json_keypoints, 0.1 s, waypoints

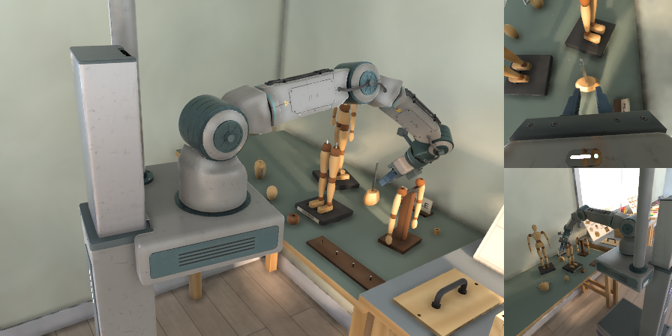R 704 148 94, -16 58 -80, 97 26 -1, 28. Base. Camera -261 -812 703, 41 81 -41, 90 -44 4
{"arm": {"points": [723.7, 78.1, 190.1, 681.1, 141.7, 94.7, 727.6, 154.0, 94.2]}, "base": [0.0, 0.0, 0.000]}

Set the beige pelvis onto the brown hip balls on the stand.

{"arm": {"points": [722.6, 85.7, 178.8, 677.7, 149.3, 84.3, 723.8, 163.1, 84.0]}, "base": [0.4, 0.0, 0.000]}
